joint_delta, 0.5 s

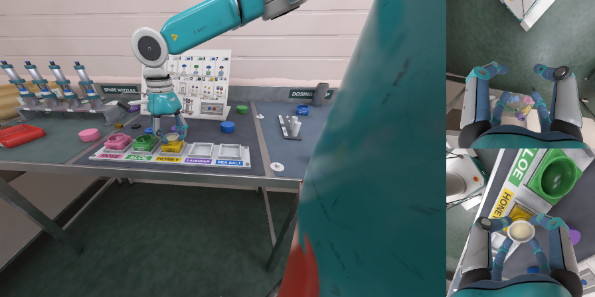R joints 72 60 -86 95 -94 69 -58, 475 -294 59, 0 0 -100, 31 -95 0, 44, tips 0 -28 123, 29 0 123, 0 30 123, -29 0 123. L joints 73 64 -76 132 -97 82 -97, 334 217 136, 1 0 -100, -100 1 -1, 59, tips 0 36 123, 36 0 123, 0 -36 123, -36 0 123. Torso joints 487. Base. Head -54 34. Camera 128 -72 277, 48 -67 -57, -81 -58 0

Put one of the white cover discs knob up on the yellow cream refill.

R502598518543533516451508t500496500i504500500m500503500r497500500 L500500500500500500501501t500500500i500500500m500500500r500500500 B500500500
